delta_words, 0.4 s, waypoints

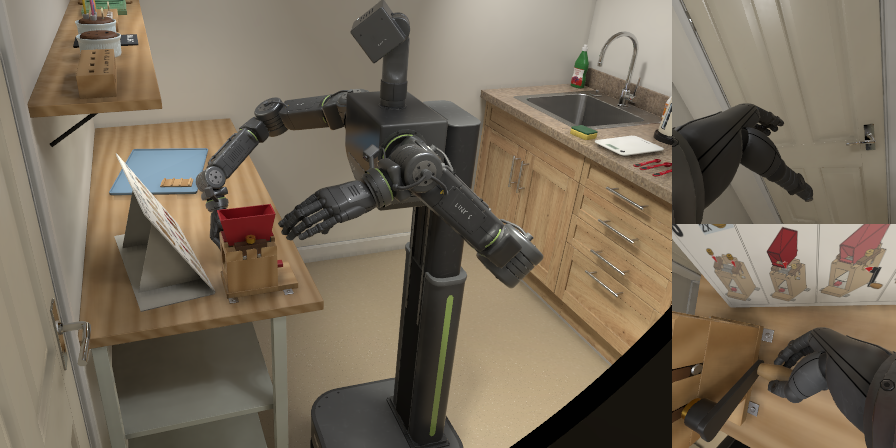R -262 869 1498, 78 45 -43, -57 80 -21, 18, tips 13 22 104, 20 53 106, 6 53 105, -9 36 47, -18 36 43. L -37 473 879, -61 79 8, 63 42 65, 81, tips 13 10 103, 18 -89 104, 3 -90 105, -11 -90 102, -24 -88 86. Base. Camera 924, 1 47 88, 100 -2 0

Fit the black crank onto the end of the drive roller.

R right 16 down 6 away 4 tipaway 3 tipright 10 open 1t500500500i500501500m500501500r500499500l500500500 L right 0 B500500500
